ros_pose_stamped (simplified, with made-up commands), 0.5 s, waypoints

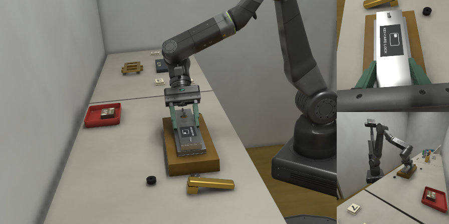R 340 378 925, -44 50 -74, 75 66 0, 58. Base. Camera -263 1185 1394, 59 -71 -39, -79 -61 -9
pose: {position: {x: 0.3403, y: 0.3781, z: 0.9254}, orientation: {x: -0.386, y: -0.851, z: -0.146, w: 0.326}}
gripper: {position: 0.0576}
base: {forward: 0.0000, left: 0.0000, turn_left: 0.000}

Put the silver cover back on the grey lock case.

pose: {position: {x: 0.3403, y: 0.3779, z: 0.9229}, orientation: {x: -0.386, y: -0.850, z: -0.146, w: 0.327}}
gripper: {position: 0.0746}
